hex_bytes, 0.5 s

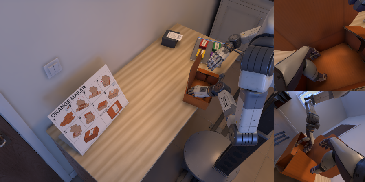R 479 958 949, -58 77 -25, -41 -54 -74, 89, tips 15 -5 124, 22 99 125, 4 99 126, -13 99 122, -28 99 105. L 392 1084 825, 7 97 24, 92 3 -39, 68, tips 15 -5 124, 21 -88 125, 4 -88 125, -12 -88 122, -26 -80 110. Base. Camera 1103, 0 78 62, 100 0 0

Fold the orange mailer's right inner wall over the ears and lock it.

8585C2957674ADA85C1278008008008008008008008008008008008008008008008008008008008008004798008008008008008008008008008007EF7F38117FF800800800800
